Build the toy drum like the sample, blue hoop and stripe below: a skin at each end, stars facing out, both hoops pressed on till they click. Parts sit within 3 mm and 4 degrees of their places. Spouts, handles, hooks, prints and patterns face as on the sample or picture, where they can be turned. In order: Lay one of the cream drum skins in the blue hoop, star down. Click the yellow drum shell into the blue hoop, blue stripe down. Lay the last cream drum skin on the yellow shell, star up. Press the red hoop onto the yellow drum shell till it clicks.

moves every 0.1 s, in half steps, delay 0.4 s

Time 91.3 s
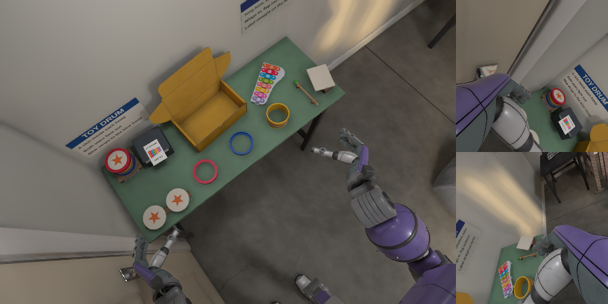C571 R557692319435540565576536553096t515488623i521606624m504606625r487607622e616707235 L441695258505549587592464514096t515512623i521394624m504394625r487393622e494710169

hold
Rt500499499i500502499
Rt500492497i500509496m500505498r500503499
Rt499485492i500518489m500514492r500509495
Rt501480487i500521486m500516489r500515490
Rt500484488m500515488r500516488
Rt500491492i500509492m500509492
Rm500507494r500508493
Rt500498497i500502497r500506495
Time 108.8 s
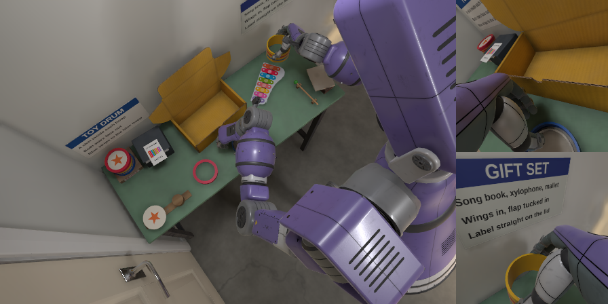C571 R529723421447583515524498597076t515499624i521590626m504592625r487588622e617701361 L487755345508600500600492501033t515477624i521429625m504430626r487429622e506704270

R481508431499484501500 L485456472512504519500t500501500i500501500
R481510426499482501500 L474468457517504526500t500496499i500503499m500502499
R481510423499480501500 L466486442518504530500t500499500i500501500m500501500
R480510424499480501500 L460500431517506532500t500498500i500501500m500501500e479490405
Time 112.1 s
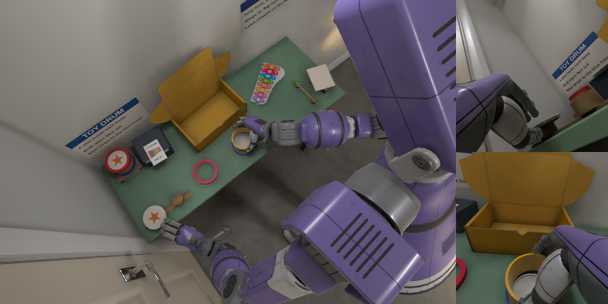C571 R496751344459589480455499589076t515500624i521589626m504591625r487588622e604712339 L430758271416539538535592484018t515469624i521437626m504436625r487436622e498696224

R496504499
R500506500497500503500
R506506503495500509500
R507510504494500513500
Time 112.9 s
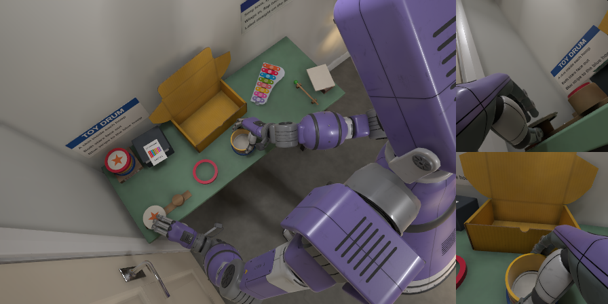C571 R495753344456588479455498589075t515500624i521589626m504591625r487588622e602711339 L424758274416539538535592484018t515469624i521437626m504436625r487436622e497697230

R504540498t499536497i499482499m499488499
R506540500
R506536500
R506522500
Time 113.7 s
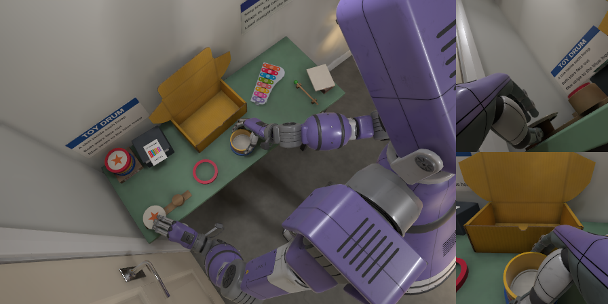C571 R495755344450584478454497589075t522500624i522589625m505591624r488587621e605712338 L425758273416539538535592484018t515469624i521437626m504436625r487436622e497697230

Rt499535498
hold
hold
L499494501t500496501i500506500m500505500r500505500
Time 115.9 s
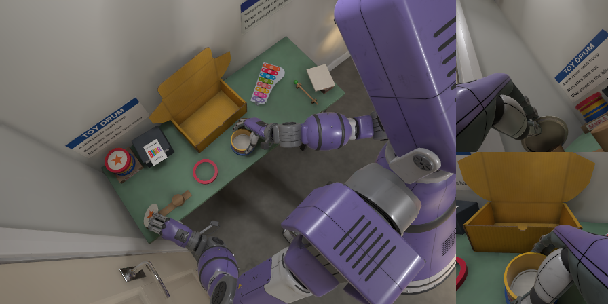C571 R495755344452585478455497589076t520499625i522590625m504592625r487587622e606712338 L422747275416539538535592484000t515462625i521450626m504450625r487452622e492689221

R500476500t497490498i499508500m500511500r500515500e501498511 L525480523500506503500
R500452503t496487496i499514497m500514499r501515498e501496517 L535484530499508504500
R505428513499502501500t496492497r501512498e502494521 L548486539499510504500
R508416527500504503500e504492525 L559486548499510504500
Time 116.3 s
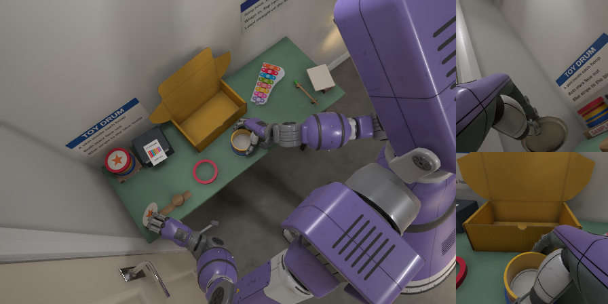C571 R495755344452585478455498589081t520497624i522593625m504594625r487590622e605712338 L423743276416538539535592483000t515462625i521450626m504450625r487452622e491686218

R516424545500506503500t499500500r500503499e507490531 L569488558500512506500
R520436561500510503500e511488535 L577490564502512504500
R526450578501512501500r500501500 L582490570500512503500
R531466585503512500500 L582488567499512504500
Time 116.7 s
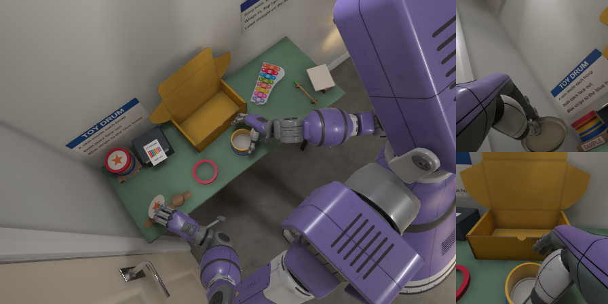C571 R496745346452585478456498590096t516485621i521607623m504608624r487607620e606711341 L431739282418536543531593481000t515462625i521450626m504450625r487452622e490685216

R534476590501510499500 L582490564499512504500e511522521
R535482592501510499500 L582492564500510503500e512524525
R535484595503512500500 L582490567500510503500e517528526
R538488595504512498500 L585492567500510503500e521532527
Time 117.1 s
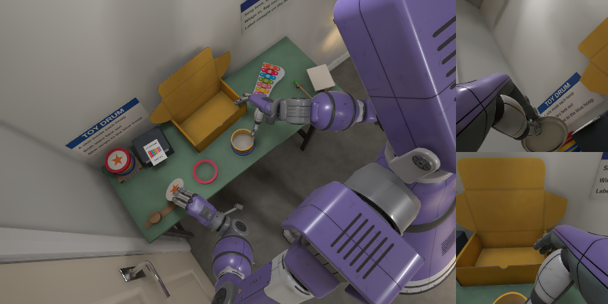C571 R500731358449584482462497592096t515485621i521609622m504609624r488610620e608708348 L447736296420534550527594479000t515462625i521450626m504450625r487452622e492688218

R541490594504510498500 L585494564499510501500e524532530
R543490596504510498500 L585496564499510501500e527532533
R542490593504512498500 L585498561497508500500e530532535
R542494590504512498500 L585504561496508499500e534532539
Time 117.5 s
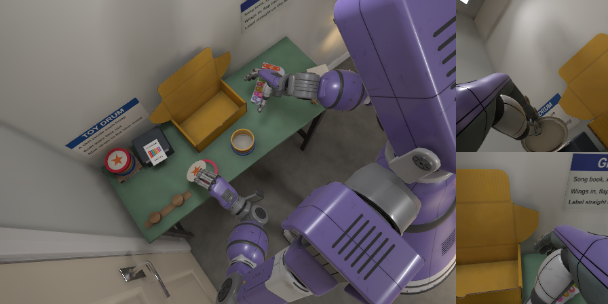C571 R508726379448584487470496595096t515485621i521609622m504609624r488610620e615704357 L466734311423532556523594476000t515462625i521450626m504450625r487452622e496693223

R542492587504510498500 L583508560496508499500e536532541
R541494583506508497500 L579512556493508499500e537530542
R530496560503506497500 L558510540494506497500
R519496539501506499500 L539508525497504497500t500486495i499511496
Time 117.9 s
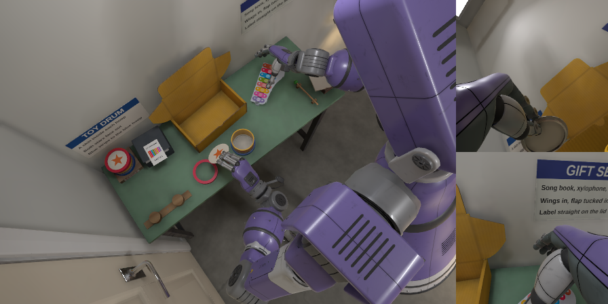C571 R517724400448585494477493597096t515485621i521609622m504609624r488610620e621699364 L484733324427532560520594474000t515462625i521450626m504450625r487452622e502701230

R509500517 L519506512
hold
hold
R500500500 Li498507497m501501500r501503499
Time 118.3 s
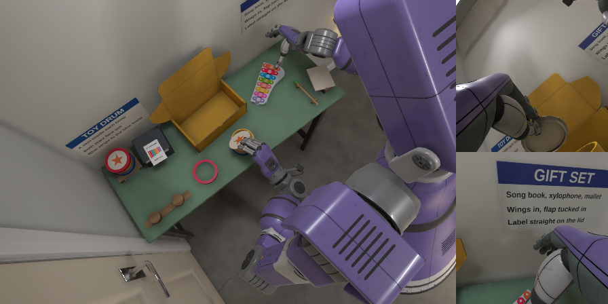C571 R525722417449586499483491598096t515485621i521609622m504609624r488610620e625694369 L501735336430535562520593469000t515462625i521450626m504450625r487452622e509707238

hold
hold
L491504513497496492500
L481508523495494487500
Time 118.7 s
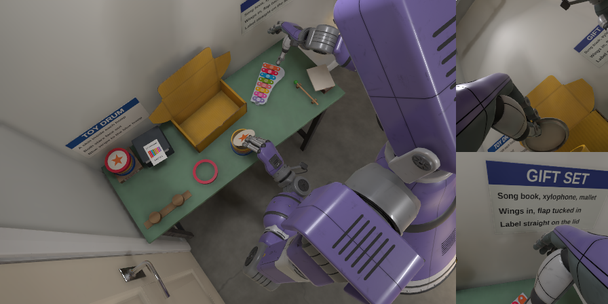C571 R526722419450586500485491598096t515485621i521609622m504609624r488610620e626693370 L503736338431536562520593468000t514464625i522452625m504450625r487452622e511708239

L483508522497496492500
L488510513498498496500
L495510506t503483495i499505498r501504498
L497508503
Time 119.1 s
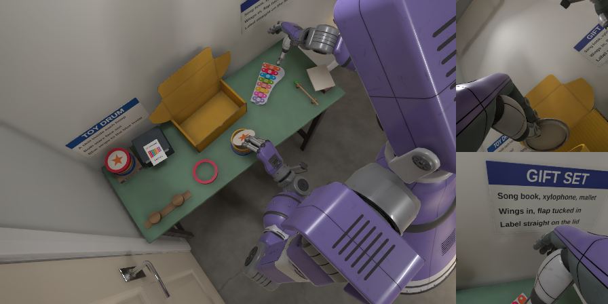C571 R527722419450586500485491598096t515485621i521609622m504609624r488610620e626693370 L502736339431539561523592468000t513464625i521453625m505450625r487452622e511708240

hold
L500502500
hold
hold
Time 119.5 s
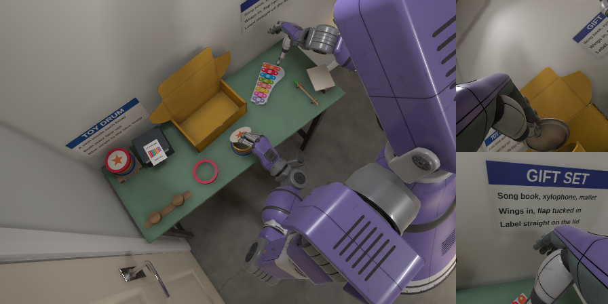C571 R526722419450587500485491598096t515485621i521609622m504609624r488610620e626693370 L500738342431542559527590467000t513464626i521453625m505450625r487452622e512708243

L501502499t502488496i500504498r501502499
L503504497t501496499i500501500r500501500
L504508498497500497500t500501500i500499500m500499500r500499500
L500510500493500493500i500498501m500498500r500499500
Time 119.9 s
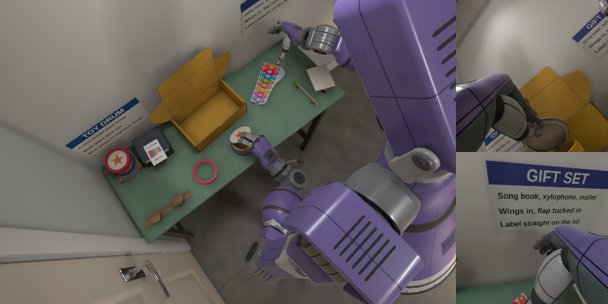C571 R526722419450587500485491598096t515485621i521609622m504609624r488610620e626693370 L499739342431542559527590467000t514464626i521452625m505450625r487453622e512708243

L499510501485500487500t500501500i500497501m500497500r500498500
L497510503478500480500t500501499i500494501m500497500r500497500
L497510503475500477500t501503499i500492500m500494500r500494500
L497508503473500476500t501507499i500486501m500489501r500490500e487492491
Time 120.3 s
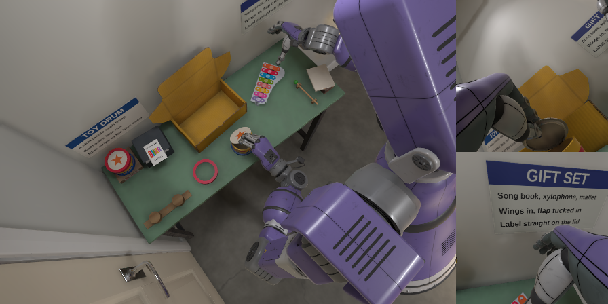C571 R526722419450587500485491598096t515485621i521609622m504609624r488610620e626693370 L500740342432544559528589465001t513467626i521452625m505450625r487452622e512709243

L497506503472500474500t501510499i500483500m500485500r500486500e486492495
L497506503472500474500t501509499i500486499m500487500r500484500
L496506504471500476500t501505500i500492499
L495504506473500476500
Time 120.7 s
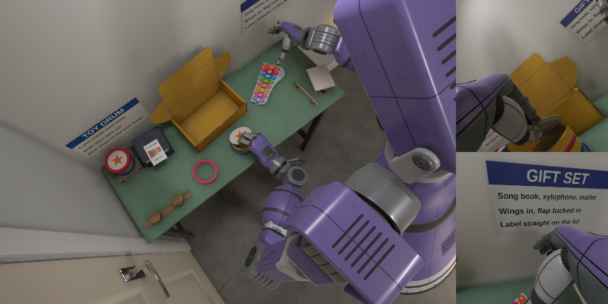C571 R526722419450586500485491598096t515485621i521609622m504609624r488610620e626693370 L500743342440563550541577452008t514469625i521447626m505445625r487447622e511708240

L495502506473500476500
L497504503476500478500
L503502497487500488500e488496510
L508502491496500496500
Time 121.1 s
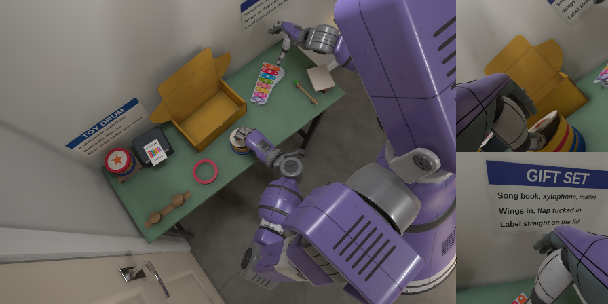C571 R527722419450587500485491598096t515485621i521609622m504609624r488610620e626693370 L499745342453582534554557437034t515479624i521430625m505430625r487430622e509706240

L512500487
L513498485
L511488488
L508480491t500499500
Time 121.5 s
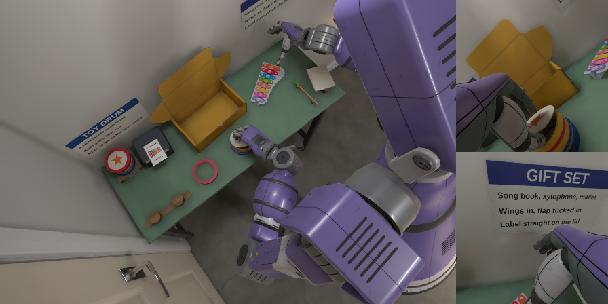C571 R526722419450587500485491598096t515485621i521609622m504609624r488610620e626693370 L500746342464591522559541431034t515478625i521430625m505429625r487429622e506706242

L504484496t500498500
hold
L500500500
hold
